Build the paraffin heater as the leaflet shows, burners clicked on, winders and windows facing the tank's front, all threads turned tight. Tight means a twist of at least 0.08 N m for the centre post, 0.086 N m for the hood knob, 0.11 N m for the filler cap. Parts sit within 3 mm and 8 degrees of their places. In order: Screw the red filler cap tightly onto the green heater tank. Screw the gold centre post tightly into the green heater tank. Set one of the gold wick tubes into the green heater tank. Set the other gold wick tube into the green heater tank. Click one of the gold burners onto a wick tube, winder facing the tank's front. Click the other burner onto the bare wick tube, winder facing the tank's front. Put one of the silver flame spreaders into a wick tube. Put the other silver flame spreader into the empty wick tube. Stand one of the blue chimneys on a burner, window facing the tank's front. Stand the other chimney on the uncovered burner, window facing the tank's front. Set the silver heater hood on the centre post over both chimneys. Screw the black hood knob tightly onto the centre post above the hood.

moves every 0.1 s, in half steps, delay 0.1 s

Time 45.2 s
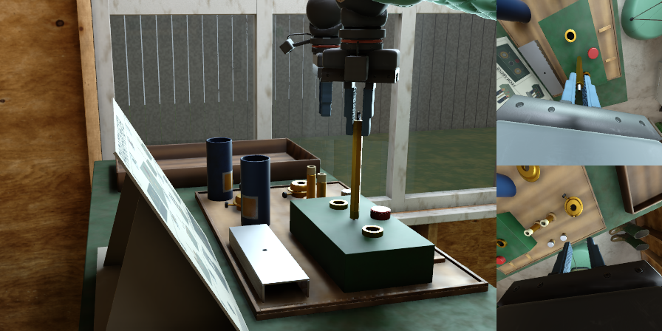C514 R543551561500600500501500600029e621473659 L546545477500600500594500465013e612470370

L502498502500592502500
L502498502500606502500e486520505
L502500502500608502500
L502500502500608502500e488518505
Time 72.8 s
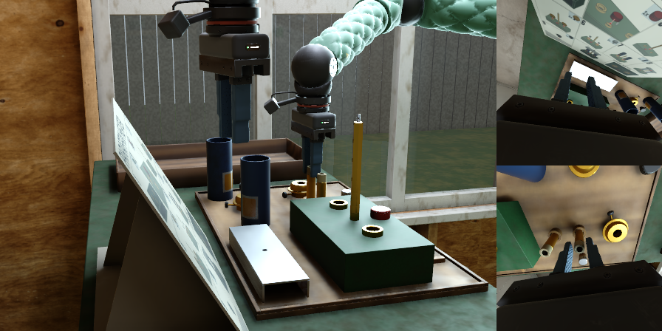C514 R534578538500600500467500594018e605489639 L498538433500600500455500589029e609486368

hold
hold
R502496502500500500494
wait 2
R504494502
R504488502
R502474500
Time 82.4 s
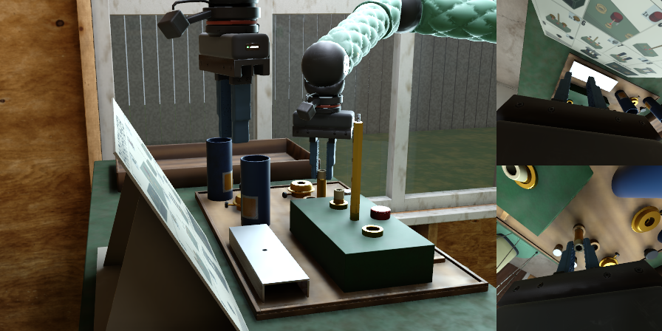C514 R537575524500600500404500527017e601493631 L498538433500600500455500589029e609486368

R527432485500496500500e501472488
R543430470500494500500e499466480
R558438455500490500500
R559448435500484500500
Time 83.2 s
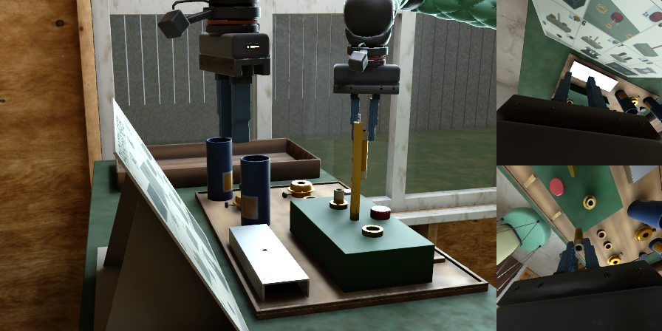C514 R554552503499600500400499510017e600480620 L498538433500600500455500589029e609486368

R529476393498474500500e479502401
R525480397498474500500
R516488403500474500500
R494508418500480500500
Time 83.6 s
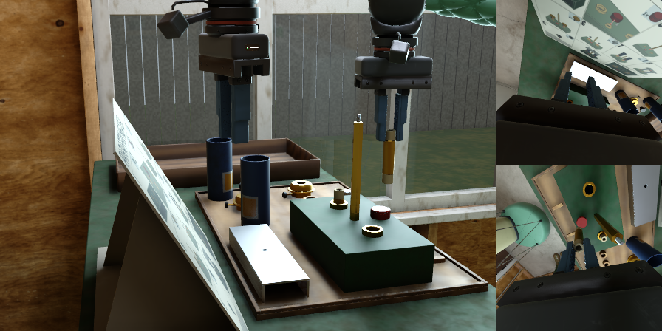C514 R560548479500600500401500489017e596478600 L498538433500600500455500589029e608486368

R473526435498486500500
R460538452498490500500
R457540468498494502500
R471530485500496502500
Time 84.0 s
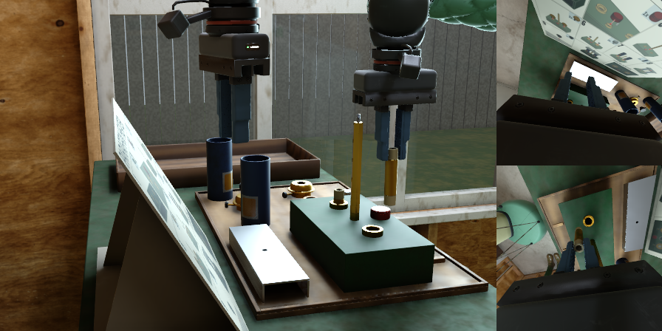C514 R555553463501600500403501477017e593484584 L498538433500600500455500589029e608486369

R486516495500498502500
R496506500
hold
hold
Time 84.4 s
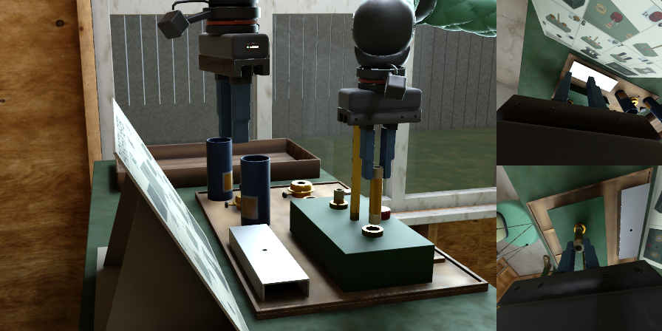C514 R550558461500600500403500475017e592487580 L498538433500600500455500589029e608486368

hold
R502498502
R502500502
R500508504
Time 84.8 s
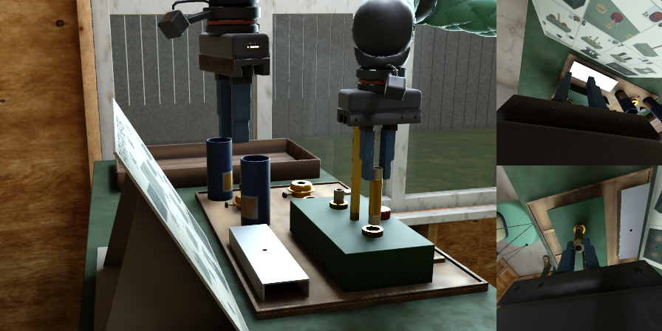C514 R550559461500600500403500475017e592488580 L498538433500600500455500589029e608486369

R500518504
R502530504
R502542502
R502548500
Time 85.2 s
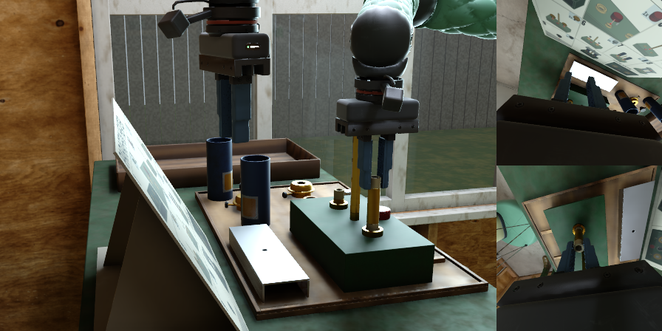C514 R549563461500600500403500475017e592490580 L498538433500600500455500589029e608486369

R504550502
R504542502
R502528502
R502514502
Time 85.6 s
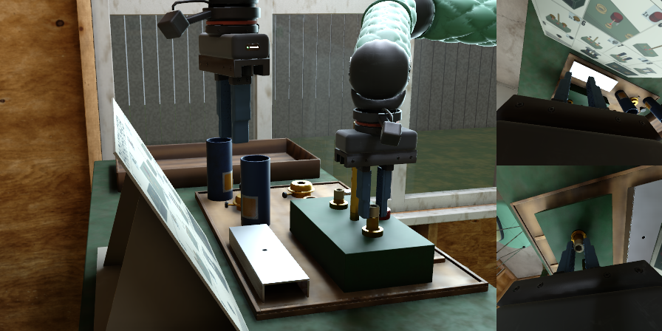C514 R549574461500600500403500475017e591496579 L498538433500600500455500589029e608486369

R504506502
hold
R502498502
hold
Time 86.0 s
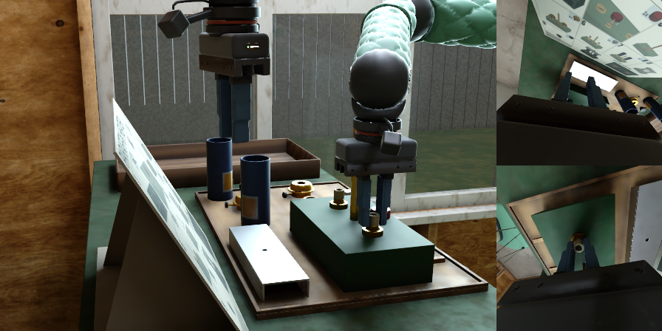C514 R550577461500600500403500475017e591498579 L498538433500600500455500589029e608486369

hold
R502498502500500500515
hold
hold
hold
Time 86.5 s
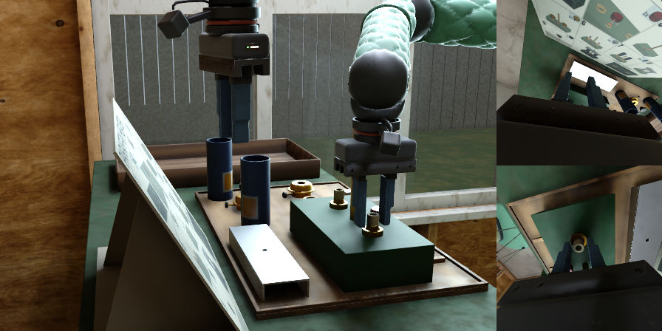C514 R550577461500600500403500475032e591498579 L498538433500600500455500589029e608486369

R502494500
R502490500
R504476502
R504458502
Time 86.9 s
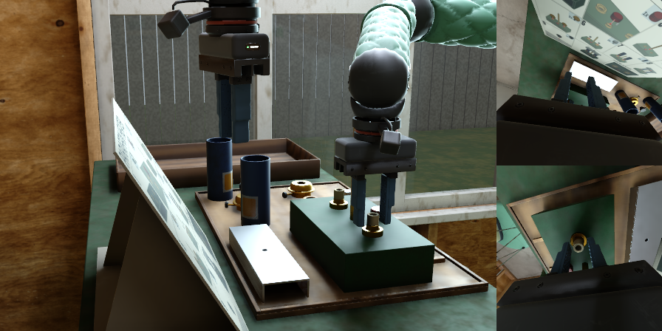C514 R549576461500600500403500475032e591498579 L498538433500600500455500589029e608486369

R506440496
R509418488
R513402483e507456470
R515394477e510454466
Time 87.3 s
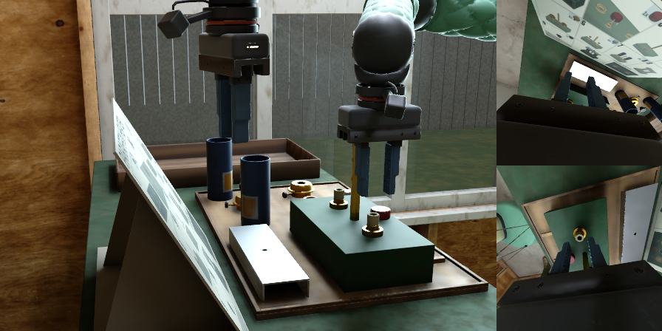C514 R550561459500600500403500475032e592491579 L498538433500600500455500589029e608486369

R513402485
R506414502500502500500
R494436536500504500528 L502496504
R481460571500504500500
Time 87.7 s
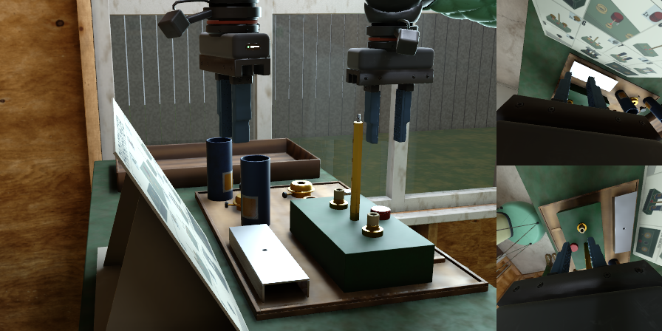C514 R552542458500600500403500476032e594480577 L498538433500600501455500589029e608486369

R472482597500506500500
R467492609500506500500
R465494615500506500500
R467494613500508500500
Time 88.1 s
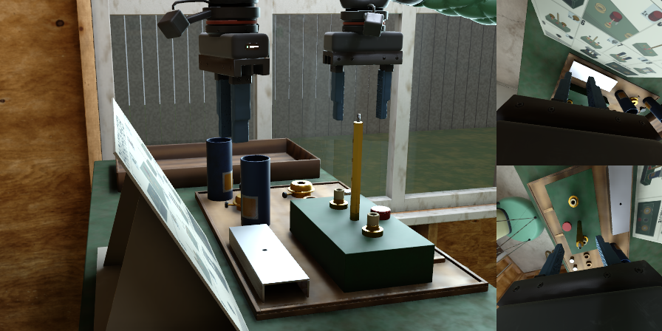C514 R545538479500600500402500480060e595477594 L498538433500600500455500589029e608486369

R467494613500508500500
R467494613500506500500e511510569
R465496611500506500500e513510565
R463500610500506500500e511516559
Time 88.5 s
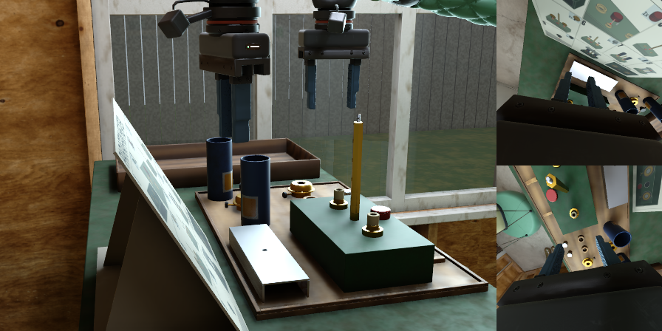C514 R537538504500600499401500486060e598478613 L498538433500600500455500589029e609486368

R459516598502506500500
R454534582502506500500
R449556562500504500500
R444576545
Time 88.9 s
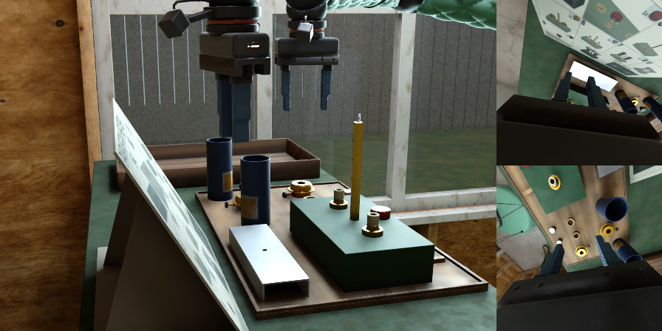C514 R527544524500600500401500490060e602481626 L498538433500600500455500589029e609486368

R440590533500502500500
R441594529
R443592527500502502500
R443590527
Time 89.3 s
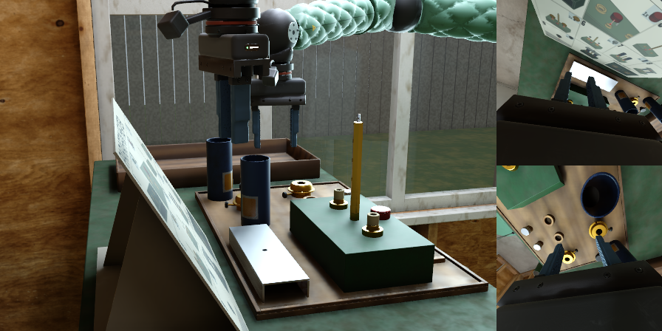C514 R513564531501600500400501491060e599493626 L498538433500600500455500589029e609486368

R447582524500502502500
R457568520
R471546513e486540461
R486522507e491522470
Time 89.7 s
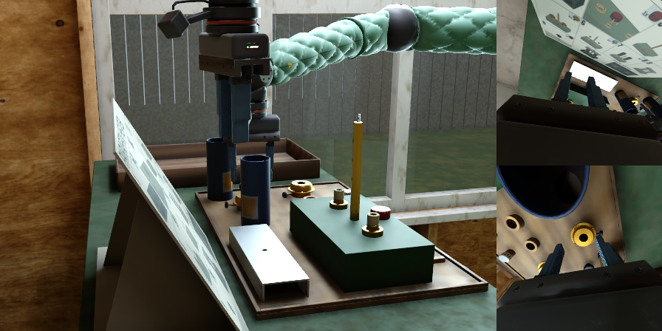C514 R502582536500600500400500492060e596505621 L498538433500600500455500589029e609486368

R496506506
hold
hold
hold
